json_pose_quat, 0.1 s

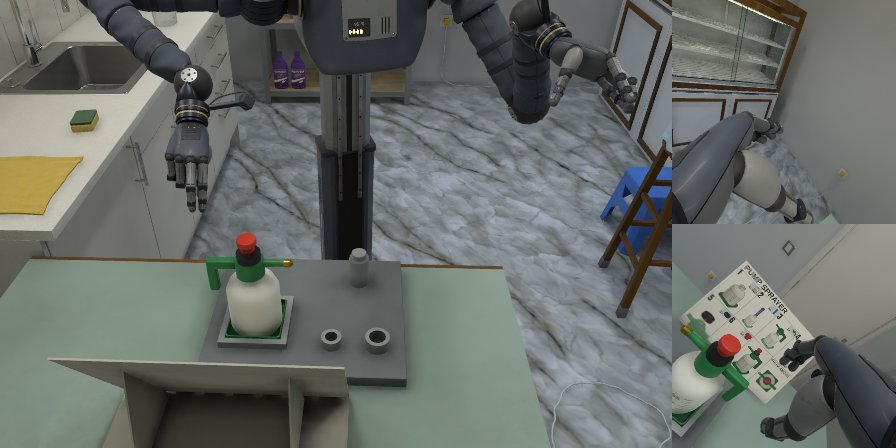R 424 -414 299, 27 -14 -95, 96 -8 28, 70, tips 15 4 124, 23 89 125, 6 89 125, -10 41 66, -21 39 59. L 577 254 480, 78 -36 -52, -48 -87 -12, 96, tips 15 12 123, 21 -106 124, 4 -106 125, -13 -107 122, -28 -104 102. Base. Camera 1365 -366 899, -79 18 -59, 23 97 -2
{"right": {"position": [0.424, -0.414, 0.299], "rotation": [0.146, 0.731, 0.664, 0.053], "gripper": 0.070, "thumb": [0.015, 0.004, 0.124], "index": [0.023, 0.089, 0.125], "middle": [0.006, 0.089, 0.125], "ring": [-0.010, 0.041, 0.066], "little": [-0.021, 0.039, 0.059]}, "left": {"position": [0.577, 0.254, 0.480], "rotation": [0.071, 0.836, -0.246, 0.485], "gripper": 0.096, "thumb": [0.015, 0.012, 0.123], "index": [0.021, -0.106, 0.124], "middle": [0.004, -0.106, 0.125], "ring": [-0.013, -0.107, 0.122], "little": [-0.028, -0.104, 0.102]}, "base": [0.000, 0.000, 0.000]}

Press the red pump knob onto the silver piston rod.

{"done": true}
